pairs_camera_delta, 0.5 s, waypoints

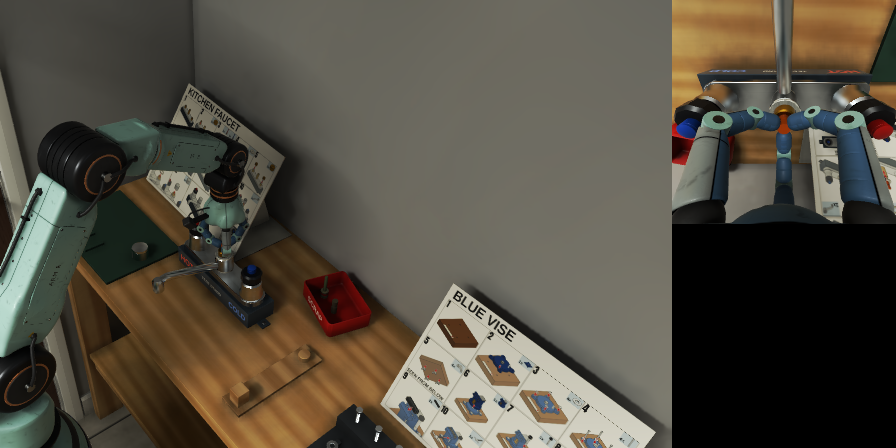R -253 54 1473, -11 77 63, -23 -63 74, 10, tips 0 -13 132, 12 6 132, -11 6 132. Base. Camera 1125, 11 -77 -63

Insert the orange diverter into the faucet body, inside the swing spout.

position x=-1 y=+5 z=+4 grip=-4 thumb thumb_x=+0 thumb_y=+2 thumb_z=-1 index index_x=-1 index_y=-1 index_z=-1 middle middle_x=+1 middle_y=-1 middle_z=-1 | base forward=+0 left=+0 turn_left=+0.0
